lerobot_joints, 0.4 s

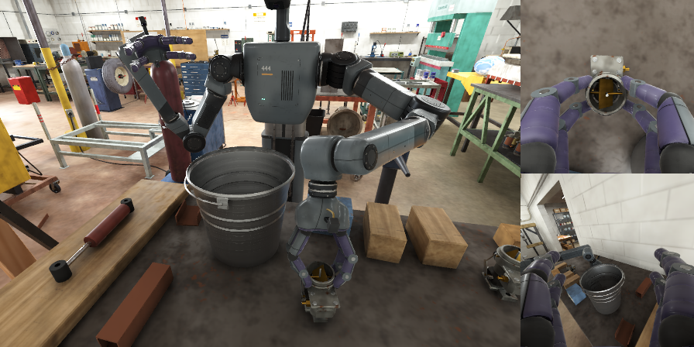R joints 3 25 58 136 -74 90 -106, 403 -303 513, 71 70 -7, 69 -71 -13, 151, tips 22 -87 176, 22 87 176, -22 87 176, -22 -87 176. L joints 66 45 -67 85 -123 78 -39, 740 201 92, 36 6 -93, 23 -97 3, 42, tips 23 29 175, 22 -32 175, -22 -31 175, -22 34 176. Torso joints 749. Camera 1146 169 558, -85 -21 -48, -23 97 -1
{"right_j1.pos": 2.8, "right_j2.pos": 24.7, "right_j3.pos": 57.5, "right_j4.pos": 135.6, "right_j5.pos": -73.8, "right_j6.pos": 89.7, "right_j7.pos": -106.2, "right_grip.pos": 100, "right_thumb_x.pos": 22.1, "right_thumb_y.pos": -87.4, "right_thumb_z.pos": 176.0, "right_index_x.pos": 22.1, "right_index_y.pos": 87.2, "right_index_z.pos": 176.1, "right_middle_x.pos": -22.1, "right_middle_y.pos": 87.2, "right_middle_z.pos": 176.1, "right_ring_x.pos": -22.1, "right_ring_y.pos": -87.2, "right_ring_z.pos": 176.1, "left_j1.pos": 65.8, "left_j2.pos": 45.3, "left_j3.pos": -67.1, "left_j4.pos": 85.4, "left_j5.pos": -122.8, "left_j6.pos": 78.4, "left_j7.pos": -39.4, "left_grip.pos": 28, "left_thumb_x.pos": 23.1, "left_thumb_y.pos": 29.2, "left_thumb_z.pos": 175.0, "left_index_x.pos": 22.1, "left_index_y.pos": -31.8, "left_index_z.pos": 175.3, "left_middle_x.pos": -22.1, "left_middle_y.pos": -30.6, "left_middle_z.pos": 174.9, "left_ring_x.pos": -22.1, "left_ring_y.pos": 34.1, "left_ring_z.pos": 176.3, "t1.pos": 748.5}

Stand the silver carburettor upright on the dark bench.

{"right_j1.pos": 2.8, "right_j2.pos": 24.7, "right_j3.pos": 57.5, "right_j4.pos": 135.5, "right_j5.pos": -73.8, "right_j6.pos": 89.7, "right_j7.pos": -106.2, "right_grip.pos": 100, "right_thumb_x.pos": 22.1, "right_thumb_y.pos": -87.4, "right_thumb_z.pos": 176.0, "right_index_x.pos": 22.1, "right_index_y.pos": 87.2, "right_index_z.pos": 176.1, "right_middle_x.pos": -22.1, "right_middle_y.pos": 87.2, "right_middle_z.pos": 176.1, "right_ring_x.pos": -22.1, "right_ring_y.pos": -87.2, "right_ring_z.pos": 176.1, "left_j1.pos": 65.8, "left_j2.pos": 45.5, "left_j3.pos": -67.1, "left_j4.pos": 85.9, "left_j5.pos": -122.9, "left_j6.pos": 78.5, "left_j7.pos": -39.2, "left_grip.pos": 16, "left_thumb_x.pos": 21.4, "left_thumb_y.pos": -0.1, "left_thumb_z.pos": 163.0, "left_index_x.pos": 23.1, "left_index_y.pos": 11.6, "left_index_z.pos": 155.9, "left_middle_x.pos": -21.1, "left_middle_y.pos": 12.9, "left_middle_z.pos": 155.1, "left_ring_x.pos": -21.1, "left_ring_y.pos": -14.4, "left_ring_z.pos": 151.3, "t1.pos": 748.5}
